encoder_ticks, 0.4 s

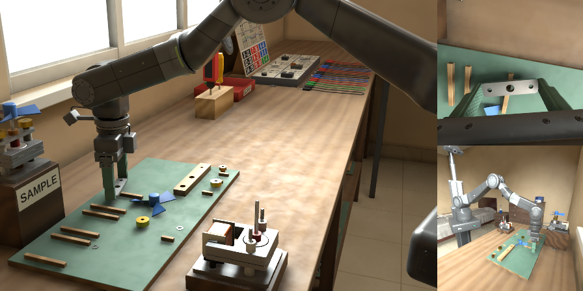R joints -25 74 37 0 68 -11, 740 246 36, 0 0 -100, 59 -81 0, 85. Torso joints 491. Base. Camera -18 809 466, 61 -72 -35, -76 -65 0
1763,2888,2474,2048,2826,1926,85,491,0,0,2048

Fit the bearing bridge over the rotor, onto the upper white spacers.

1724,2751,2690,2047,2747,1997,75,491,0,0,2048
